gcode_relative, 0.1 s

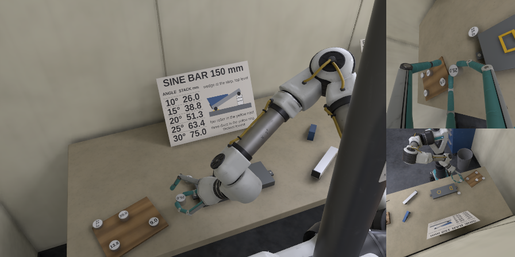R 491 111 72, 60 48 -64, -50 -40 -77, 43, tips 0 -34 199, 22 12 200, -21 12 200. Camera -129 224 853, 75 -22 -62, -32 -95 -6

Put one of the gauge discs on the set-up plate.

G91 G1 X3.1 Y-24.2 Z0.6 A-0.1 B-0.2 C-1.6 S27.1
